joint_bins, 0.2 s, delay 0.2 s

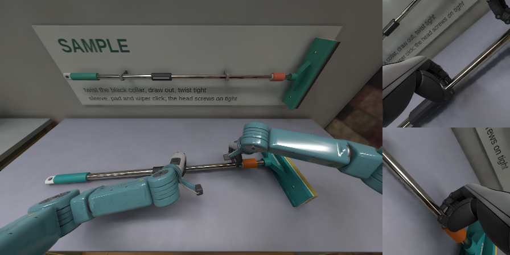R joints 79 44 -85 115 49 -86 62, 477 -192 63, -21 -20 -96, 97 9 -23, 10, tips 17 36 122, 24 62 125, 5 62 123. L joints 49 24 -73 123 -2 -93 78, 454 36 49, 22 -9 -97, -97 -1 -22, 15, tips 15 -36 123, 21 -66 126, 5 -66 126. Torso joints 270. Base. Head 0 41. Camera 167 1 533, 75 0 -66, 0 -100 0

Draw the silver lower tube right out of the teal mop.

128 128 128 128 128 128 128 0 126 121 133 128 133 131 129 131 129 128 128 128 128 128 128 128 1 128 128 128 128 127 128 128 128 128 128 128 128 128 128 128
